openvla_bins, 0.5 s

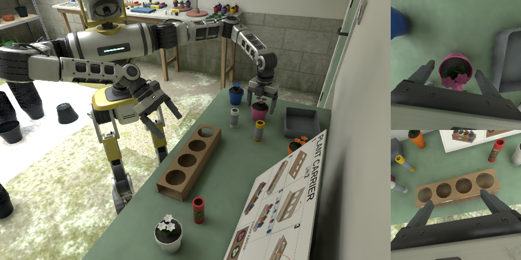R -87 -17 842, 60 76 24, -44 57 -70, 110. L 282 -99 1081, 3 78 62, 79 36 -50, 96. Base. Camera 664, -3 -79 -62

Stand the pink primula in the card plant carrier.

128 128 128 128 128 128 255 128 128 128 128 128 128 180 128 128 128
